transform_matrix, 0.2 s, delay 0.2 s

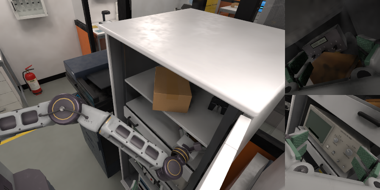R 528 -148 1039, 82 56 -12, 57 -78 24, 112. L 780 -178 1258, 99 13 -3, 12 -96 -24, 112. Camera 306 -345 1808, 50 59 -64, 78 -63 3
right matrix: -0.044 0.572 0.819 0.528 0.262 -0.785 0.561 -0.148 0.964 0.240 -0.116 1.039; gripper: 0.112
left matrix: 0.058 0.119 0.991 0.780 -0.235 -0.963 0.130 -0.178 0.970 -0.240 -0.028 1.258; gripper: 0.112

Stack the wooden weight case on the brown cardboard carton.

right matrix: -0.045 0.571 0.820 0.528 0.264 -0.785 0.561 -0.147 0.964 0.241 -0.115 1.039
left matrix: 0.073 0.168 0.983 0.765 -0.230 -0.956 0.180 -0.154 0.970 -0.239 -0.031 1.258
